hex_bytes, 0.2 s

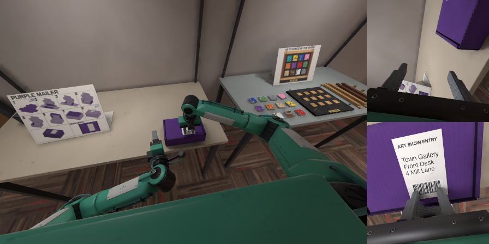R 32 583 418, 0 100 0, 99 0 16, 34. L -130 503 310, -29 31 91, 6 95 -31, 80. Base. Camera 1449, 0 76 65, 100 0 0

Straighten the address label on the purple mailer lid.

80281B6B980B81480052A802801807800800800451800800800
